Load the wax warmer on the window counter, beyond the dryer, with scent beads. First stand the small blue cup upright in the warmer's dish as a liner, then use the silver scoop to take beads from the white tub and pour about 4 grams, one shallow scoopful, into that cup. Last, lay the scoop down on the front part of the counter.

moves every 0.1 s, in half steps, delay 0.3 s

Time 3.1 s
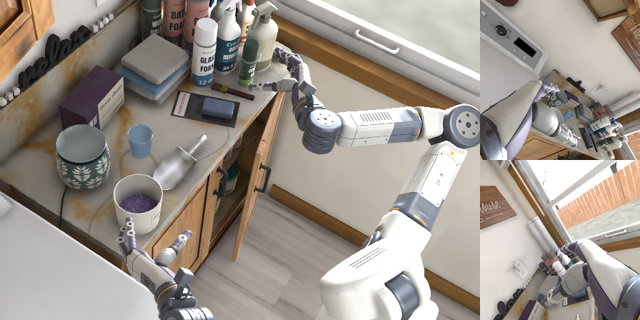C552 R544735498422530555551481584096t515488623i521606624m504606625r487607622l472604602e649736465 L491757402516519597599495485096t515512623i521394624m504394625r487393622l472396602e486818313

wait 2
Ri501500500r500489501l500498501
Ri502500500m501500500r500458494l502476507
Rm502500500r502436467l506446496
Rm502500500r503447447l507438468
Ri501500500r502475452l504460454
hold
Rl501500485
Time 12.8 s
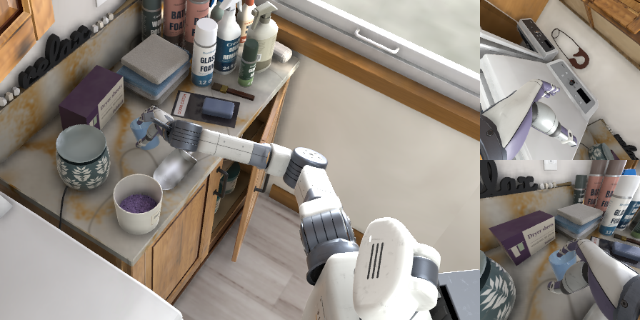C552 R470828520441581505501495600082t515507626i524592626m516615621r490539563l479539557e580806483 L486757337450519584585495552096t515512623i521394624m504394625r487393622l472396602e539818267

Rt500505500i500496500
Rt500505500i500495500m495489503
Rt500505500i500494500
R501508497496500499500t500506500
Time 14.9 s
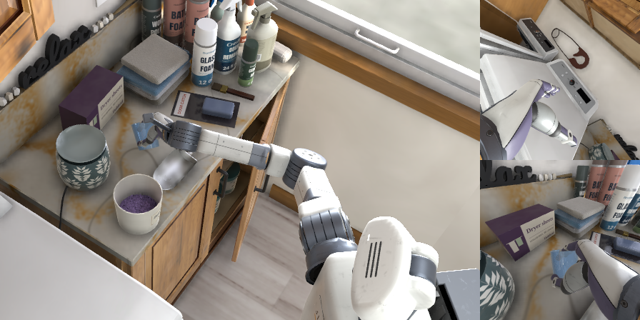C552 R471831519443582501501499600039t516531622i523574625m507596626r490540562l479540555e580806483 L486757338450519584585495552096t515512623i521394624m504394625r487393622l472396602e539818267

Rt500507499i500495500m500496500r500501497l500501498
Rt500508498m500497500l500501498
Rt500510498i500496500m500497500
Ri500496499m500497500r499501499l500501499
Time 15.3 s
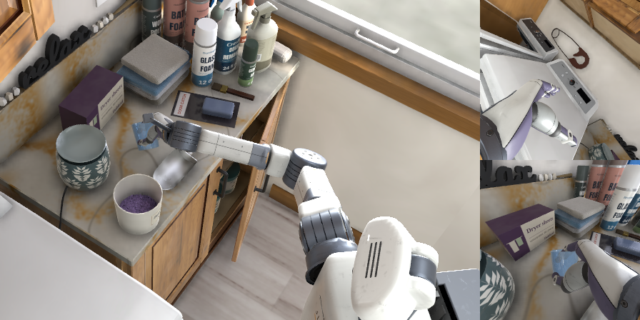C552 R471831519443582501501499600031t516533623i523569625m506589625r490540559l479540553e580806483 L486757338450519584585495552096t515512623i521394624m504394625r487393622l472396602e539818267

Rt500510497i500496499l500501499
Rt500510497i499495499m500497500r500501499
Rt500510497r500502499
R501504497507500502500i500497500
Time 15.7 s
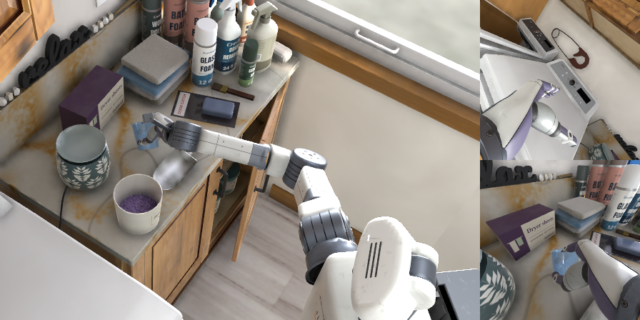C552 R471831519443582501501499600027t516535623i523566624m506587625r490541557l478541551e580806483 L486757338450519584585495552096t515512623i521394624m504394625r487393622l472396602e539818267

R502506495512500504500t499511496
R504506488520500508500t499512496i500497500
R504508488524500508500m500498500
R505510485529500511500
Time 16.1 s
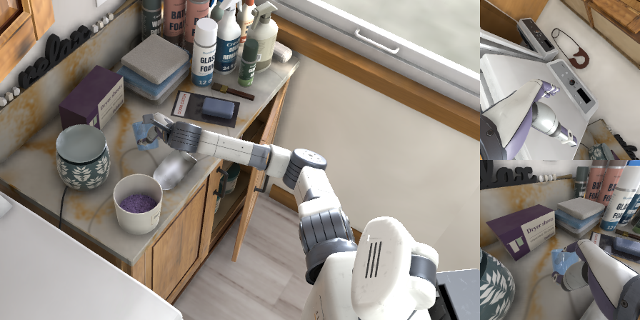C552 R471831519442582503501497600026t517535623i523565624m506586625r490543556l478542551e580807483 L486757338450519584585495552096t515512623i521394624m504394625r487393622l472396602e539818267

R505510485529500511500e521524482
R505510483529500511500e520524480
R505510485527500510500e517522481
R504508486524500508500t501510497e512524481
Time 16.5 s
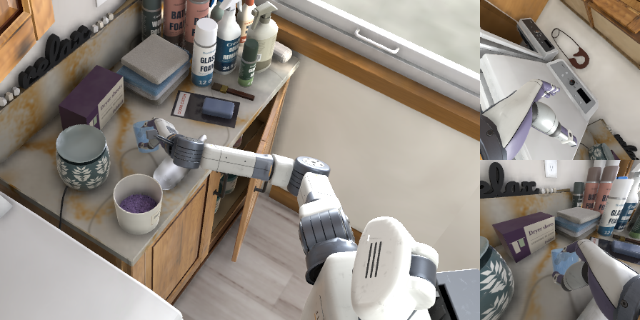C552 R472832516437576517502480598025t516536623i523565624m506585625r490543556l478542551e584812479 L486757338450519584585495552096t515512623i521394624m504394625r487393622l472396602e539818267

R502506489518500509500t501508498i500499500m500499500e510520486
R502502493510500505500e505512490
hold
Rt500509497i500498500
